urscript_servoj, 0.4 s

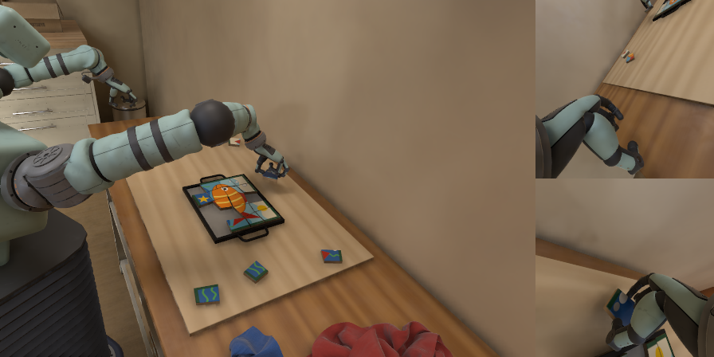R joints 125 75 -122 87 105 -91 138, 618 -432 55, 0 -1 -100, 30 -95 1, 25, tips 13 14 91, 14 65 91, 5 38 53. L joints 82 65 -47 80 120 -80 1, 652 237 76, -1 -1 -100, -62 78 0, 27, tips 13 -12 91, 13 -66 92, 6 -37 62. Torso joints 124. Base. Camera -194 -832 627, 75 38 -54, 50 -86 10
servoj([2.1872, 1.3042, -2.1295, 1.5250, 1.8356, -1.5935, 2.4015]) # right
rq_move(176) # right
set_thumb([0.013, 0.014, 0.091]) # right
set_index([0.014, 0.065, 0.091]) # right
set_middle([0.005, 0.038, 0.053]) # right
servoj([1.4307, 1.1423, -0.8149, 1.3902, 2.0985, -1.3962, 0.0137]) # left
rq_move(171) # left
set_thumb([0.013, -0.012, 0.091]) # left
set_index([0.013, -0.066, 0.092]) # left
set_middle([0.006, -0.037, 0.062]) # left
set_torso([0.124])
set_base([0.000, 0.000, 0.0000])

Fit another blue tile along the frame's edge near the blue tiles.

servoj([2.1934, 1.6081, -2.0575, 1.8816, 1.5528, -1.3880, 2.0203]) # right
rq_move(224) # right
set_thumb([0.014, 0.020, 0.089]) # right
set_index([0.014, 0.059, 0.089]) # right
set_middle([0.005, 0.038, 0.052]) # right
servoj([1.4317, 1.1421, -0.8151, 1.3901, 2.0977, -1.3966, 0.0140]) # left
rq_move(170) # left
set_thumb([0.012, -0.012, 0.091]) # left
set_index([0.013, -0.065, 0.092]) # left
set_base([0.000, 0.000, 0.0005])
